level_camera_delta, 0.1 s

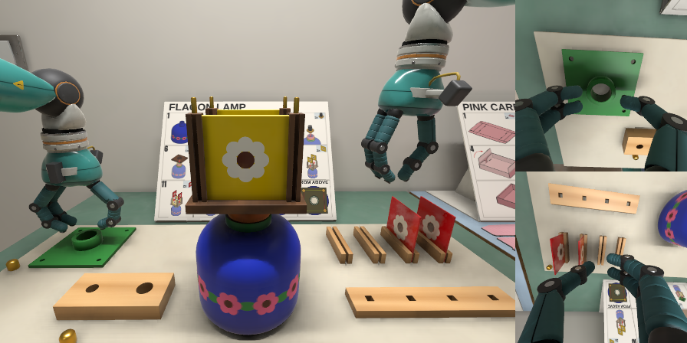R 215 114 371, -6 100 -1, -99 -6 -16, 17, tips 0 -18 146, 12 16 146, -12 17 147. L -313 232 400, 0 100 0, 100 0 0, 48, tips 0 34 130, 12 -32 131, -12 -32 131. Base. Head 0 17. Camera 281, 0 30 96, 100 0 0

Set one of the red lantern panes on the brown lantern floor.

R533533519501515500500t500500500i500500500m500500500 L500500500500500500501t500500500i500500500m500500500 B500500500
